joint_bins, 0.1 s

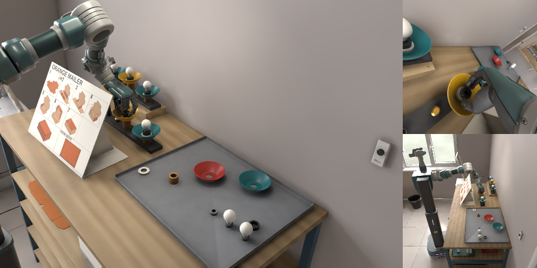R joints 40 114 -86 93 -97 76 -38, 95 -677 100, 0 1 -100, -92 -39 0, 35, tips 15 22 125, 24 71 125, 6 71 125, -10 40 66, -21 39 60. Torso joints 789. Base. Camera -927 173 787, 51 -68 -52, -79 -62 3

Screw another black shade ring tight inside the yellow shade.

128 128 128 128 128 128 128 91 128 128 128 128 128 128 128 128 128 128 128 128 128 128 128 128 128 128 128
